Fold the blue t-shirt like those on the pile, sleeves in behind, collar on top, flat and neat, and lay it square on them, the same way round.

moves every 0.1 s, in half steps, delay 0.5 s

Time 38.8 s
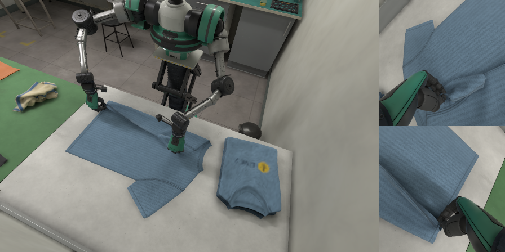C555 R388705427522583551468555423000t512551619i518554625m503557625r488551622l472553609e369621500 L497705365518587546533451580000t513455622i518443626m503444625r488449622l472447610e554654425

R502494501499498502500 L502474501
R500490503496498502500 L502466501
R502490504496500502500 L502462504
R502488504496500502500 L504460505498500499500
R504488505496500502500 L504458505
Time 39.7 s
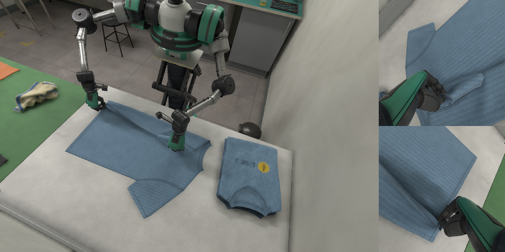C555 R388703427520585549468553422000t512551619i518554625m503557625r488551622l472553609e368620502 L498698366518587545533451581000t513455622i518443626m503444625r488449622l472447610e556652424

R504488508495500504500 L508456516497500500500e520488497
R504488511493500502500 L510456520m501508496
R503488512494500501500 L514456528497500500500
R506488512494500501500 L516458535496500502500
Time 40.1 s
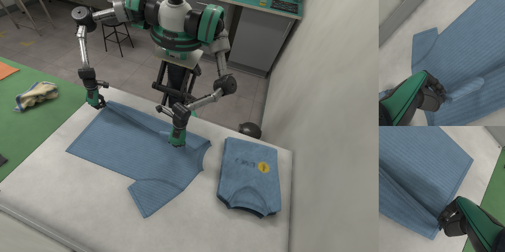C555 R389701428518587545467549419000t512551619i518554625m503557625r488551622l472553609e367619505 L499688368518588544533452581000t513455622i518443626m503444625r488449622l472447610e558651423

R506490512495500504500 L517460540496500502500e537490510
R508490513495500504500 L520462543e547476508
R506490515494500501500 L522468544499500502500e554468508
R506490515494500501500 L522476544499500502500e554468511
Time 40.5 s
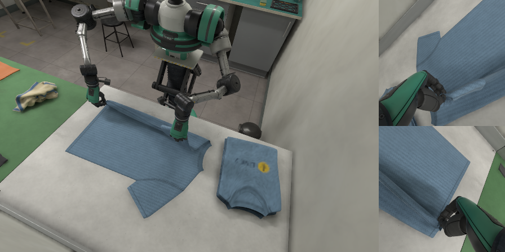C555 R389699430517589541466545417000t512551619i518554625m503557625r488551622l472553609e366618509 L501679372518589542533455583000t513455622i518443626m503444625r488449622l472447610e563649424

R506494515496500502500 L522484547e546476515
R508494516496500502500 L524488548
R506496515496500502500 L524490548
R506496515496500502500 L524492548
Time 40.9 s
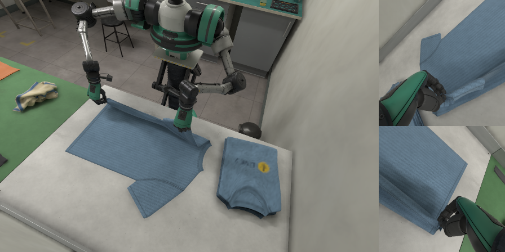C555 R391696433515591538465540415000t512551619i518554625m503557625r488551622l472553609e365617513 L505671380516591539534458584000t513455622i518443626m503444625r488449622l472447610e572645426

R506496515496500502500 L524496548
R508496516 L524500545
R506498515497500500500 L520504543
R506498515497500500500 L520506540
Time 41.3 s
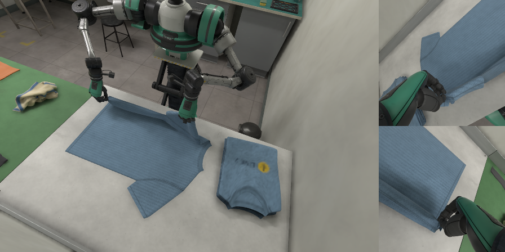C555 R392695436514593534465537414000t512551619i518554625m503557625r488551622l472553609e365616517 L510669391516591539534458584000t513455622i518443626m503444625r488449622l472447610e582641430

R505498514497500500500 L518512536
R506498512 L516516535
R506498512497500500500 L515516534
R506498512 L513516530
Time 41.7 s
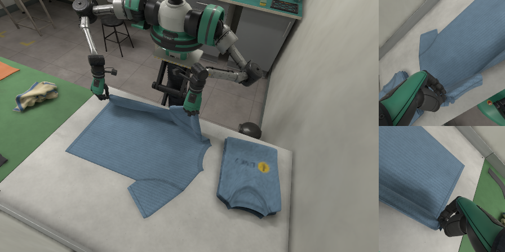C555 R394695439513594532464534413000t512551619i518554625m503557625r488551622l472553609e364616521 L515669400516591539534458584000t513455622i518443626m503444625r488449622l472447610e590637436

R504500511499500502500 L511518526
R504500508 L510516520
L506510512
hold
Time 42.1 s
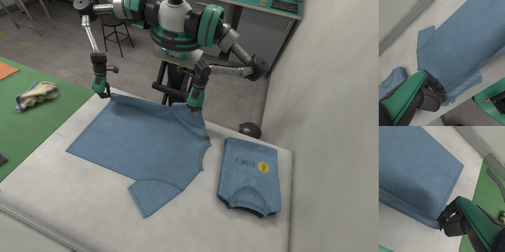C555 R395694441512595530464532412000t512551619i518554625m503557625r488551622l472553609e364615524 L518672408516591539534458584000t513455622i518443626m503444625r488449622l472447610e597632441

hold
hold
hold
hold
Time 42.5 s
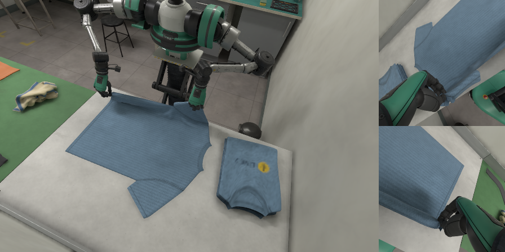C555 R396694443512595529464532412000t512551619i518554625m503557625r488551622l472553609e364615525 L520675412516590539534457584000t513455622i518443626m503444625r488449622l472447610e601627444

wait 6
R500500497 L499498492
R498500493 L494500481
R494500491501500498500 L492500474
R494500488 L489500472498500499500
R494500488503500500500 L487502470
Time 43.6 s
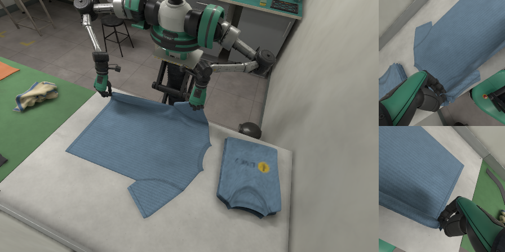C555 R396694443512595530464532412000t512551619i518554625m503557625r488551622l472553609e364615525 L520675412516590540534457584000t513455622i518443626m503444625r488449622l472447610e601627444

R494502488504500498500 L488502469
R495502486504500498500 L488502466
R495502486504500498500 L488504463
R495502486504500498500 L485506464
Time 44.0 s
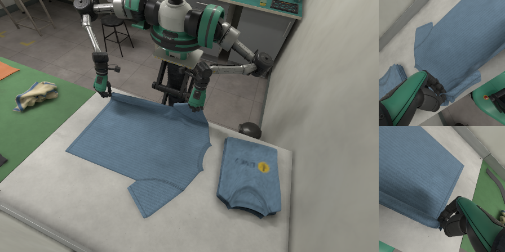C555 R395695441512595530464533412000t512551619i518554625m503557625r488551622l472553609e364615524 L519675407516590539534457584000t513455622i518443626m503444625r488449622l472447610e597632442

R494502485506500499500 L486506462500500500500
R494502485506500499500 L486506462502500501500
R494504485507500498500e501494476 L484510461503500500500
R494504485507500498500e502496474 L486512459504500498500
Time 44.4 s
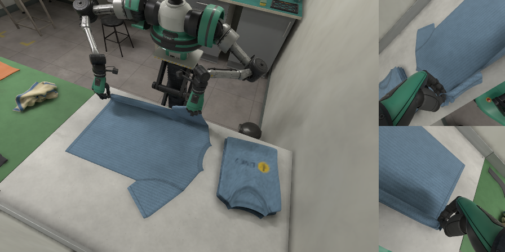C555 R394695439514593533465536414000t512551619i518554625m503557625r488551622l472553609e364616520 L516676400517591539534458584000t513455622i518443626m503444625r488449622l472447610e592638438

R494506485507500498500 L486514459505500496500
R495508486508500496500 L484516461504500498500
R495506486508500496500 L485518464504500498500
R495506486510500497500 L485522466504500498500
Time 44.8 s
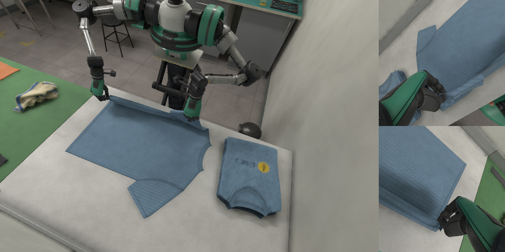C555 R393696436515592537465540415000t512551619i518554625m503557625r488551622l472553609e365616516 L513677392517590541534456583000t513455622i518443626m503444625r488449622l472447610e585642434

R495508486510500497500 L485524466504500498500
R495508486508500496500 L486528465506500499500
R495508486508500496500 L488530466506500499500
R496508489507500498500 L487530470504500498500
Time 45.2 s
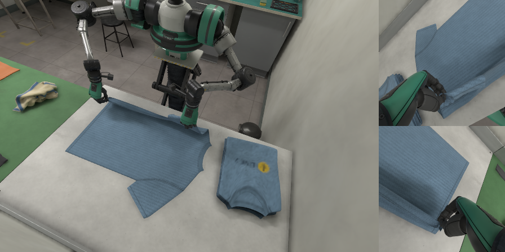C555 R392697433517589542467545417000t512551619i518554625m503557625r488551622l472553609e365617511 L510681385518588544533453582000t513455622i518443626m503444625r488449622l472447610e577645429

R496508489507500498500 L488530473504500498500
R496508489507500498500 L490530477504500498500
R496510489507500498500 L491530478504500498500
R496510492507500498500 L491530478504500498500
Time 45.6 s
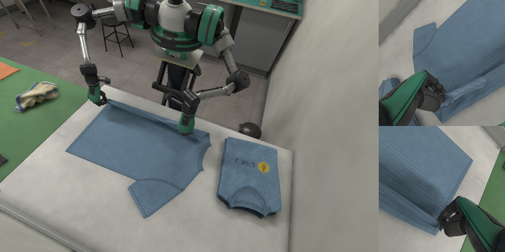C555 R391699430520586547468551420000t512551619i518554625m503557625r488551622l472553609e367618505 L507686377520586548532448579000t513455622i518443626m503444625r488449622l472447610e570647426

R498510493507500498500 L493530480504500498500
R495510494507500498500 L495528484504500498500
R498510493507500498500 L492528487504500498500
R496510495506500499500 L494526488504500498500
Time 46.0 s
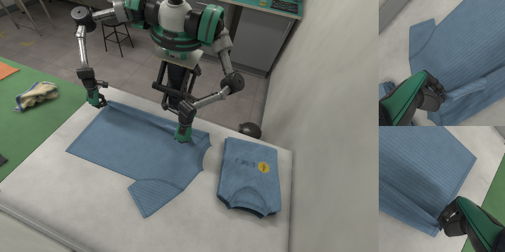C555 R390701428522582552469557424000t512551619i518554625m503557625r488551622l472553609e368619500 L504693371521583551531444577000t513455622i518443626m503444625r488449622l472447610e563648423

R498508496504500498500 L496526489504500498500
R498508496504500498500 L496522489
R498506496 L496518492501500498500
R500504497 L498510496
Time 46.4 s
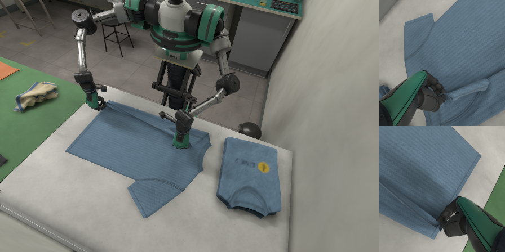C555 R389703427523579556470561426000t512551619i518554625m503557625r488551622l472553609e370621496 L503699368522581554531441575000t513455622i518443626m503444625r488449622l472447610e557648421

R500500500500500500500 L500504500
hold
hold
hold
